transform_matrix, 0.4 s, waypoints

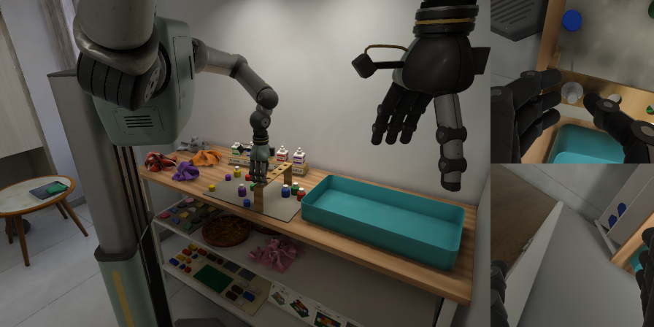R 516 -384 511, 0 0 -100, 0 100 0, 126, tips 0 -75 145, 23 74 147, 0 74 147, -23 74 147. L 330 270 147, 0 -1 -100, 41 91 0, 21, tips 0 20 145, 23 -19 147, 0 -18 147, -23 -19 147. Base. Camera 289 -753 670, -2 91 -41, 100 0 -5
right matrix: -1.000 0.000 -0.002 0.516 0.000 1.000 0.001 -0.384 0.002 0.001 -1.000 0.511; gripper: 0.126; thumb: 0.000 -0.075 0.145; index: 0.023 0.074 0.147; middle: 0.000 0.074 0.147; ring: -0.023 0.074 0.147
left matrix: -0.911 0.413 0.002 0.330 0.413 0.911 -0.006 0.270 -0.005 -0.005 -1.000 0.147; gripper: 0.021; thumb: 0.000 0.020 0.145; index: 0.023 -0.019 0.147; middle: 0.000 -0.018 0.147; ring: -0.023 -0.019 0.147
base: 0.000 0.000 0.000

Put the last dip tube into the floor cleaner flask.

right matrix: -1.000 0.000 -0.001 0.515 0.000 1.000 0.001 -0.384 0.001 0.001 -1.000 0.511
left matrix: -0.911 0.413 0.004 0.331 0.413 0.911 -0.007 0.271 -0.007 -0.004 -1.000 0.140; gripper: 0.016; thumb: 0.000 0.017 0.145; index: 0.023 -0.016 0.147; middle: 0.000 -0.015 0.147; ring: -0.023 -0.015 0.147
